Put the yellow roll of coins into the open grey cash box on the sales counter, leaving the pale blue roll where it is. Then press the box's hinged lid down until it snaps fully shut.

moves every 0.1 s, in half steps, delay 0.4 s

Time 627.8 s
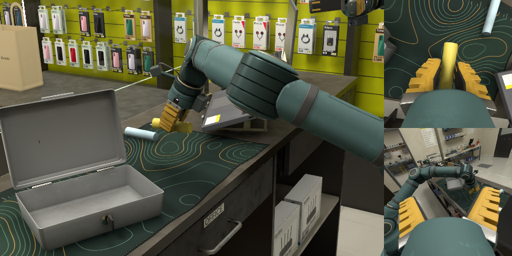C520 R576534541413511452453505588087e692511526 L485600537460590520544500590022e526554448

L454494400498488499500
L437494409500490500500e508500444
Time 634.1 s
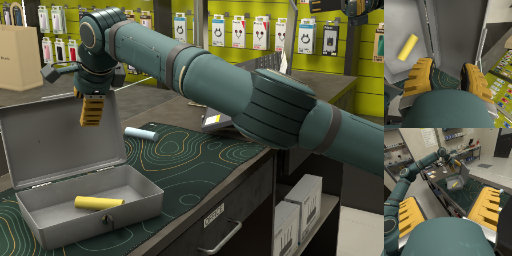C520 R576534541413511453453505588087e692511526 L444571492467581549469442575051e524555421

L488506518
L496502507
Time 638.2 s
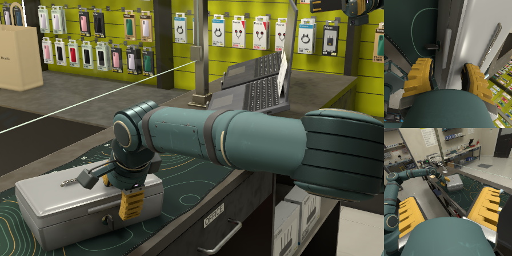C520 R577534541413511453453505588087e692511526 L463608461472585545456447572053e539557382

L501482498497500497510
L503454495498500499507
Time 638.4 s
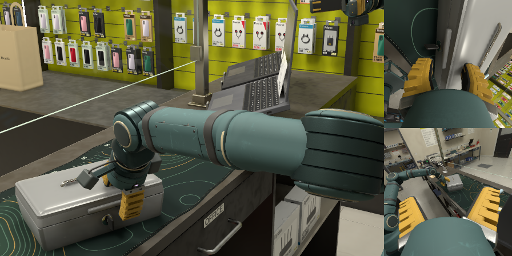C520 R577534541413511453453505588087e692511526 L463608461472585545456447572053e539557382

L506426492498500501533
L510412483
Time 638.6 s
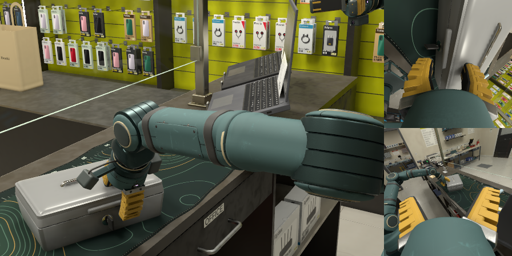C520 R577534541413511453453505588087e692511526 L463608461472585545456447572053e539558382

L515410478500500500528
L515416471e528472489
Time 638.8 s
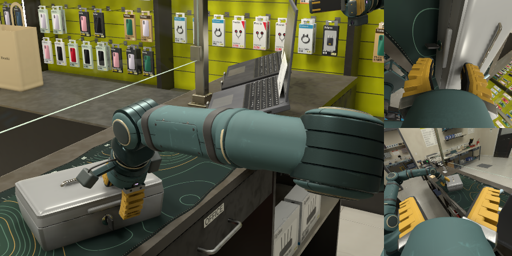C520 R576534541413511453453505588087e692511526 L463607461473586544455448573051e539557382

L517428471
L513446478
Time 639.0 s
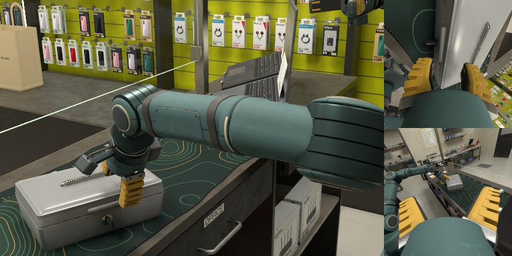C520 R576534541413511453453505588087e692511526 L464600460473586544455449573059e541553383

L509466487
L504484493
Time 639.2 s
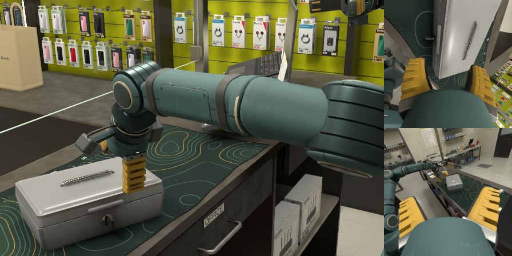C520 R576534541413511453453505588087e692511526 L466588457473586544455449573086e545547382

hold
hold
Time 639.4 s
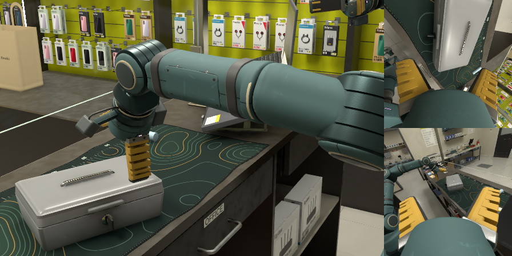C520 R576534541413511453453505588087e692511526 L467582454473586544455448573087e547546381

hold
hold
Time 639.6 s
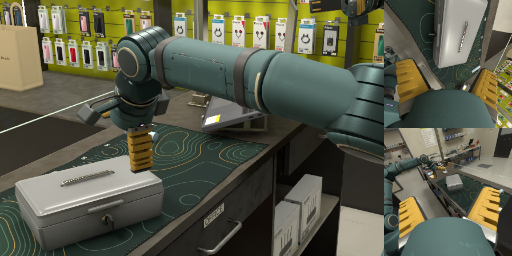C520 R576534541413511453453505588087e692511526 L468578453473586544455449573087e549544380

hold
hold
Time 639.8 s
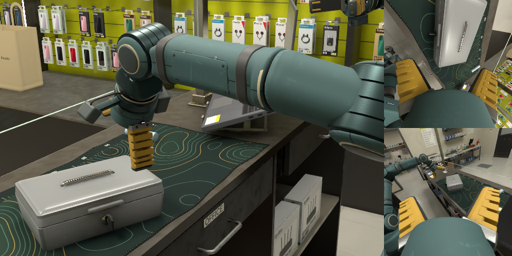C520 R576534541413511453453505588087e692511526 L469578452473586544455449573087e549544380

hold
hold
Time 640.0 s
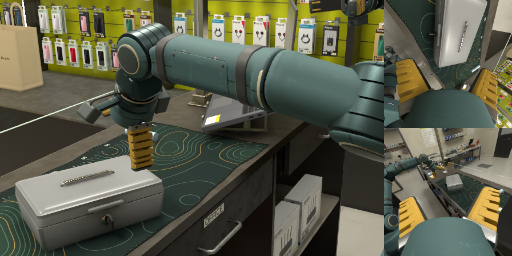C520 R576534541413511453453505588087e692511526 L468578452473586544455449573087e549544380

hold
hold
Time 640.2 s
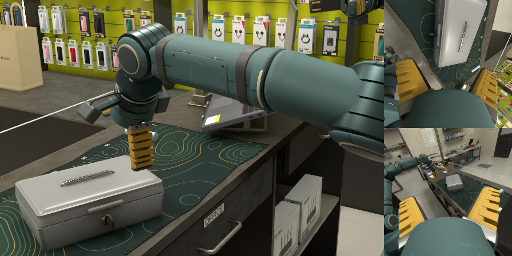C520 R576534541413511453453505588087e692511526 L468578452473586544455449573087e549544380

hold
hold
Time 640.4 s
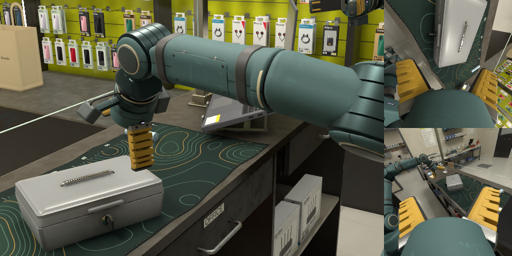C520 R576534541413511453453505588087e692511526 L468578452473586544455449573087e549544380

hold
hold
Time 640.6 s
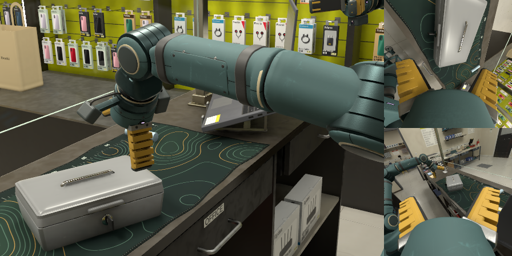C520 R576534541413511453453505588087e692511526 L468578452473586544455449573087e549544380

done
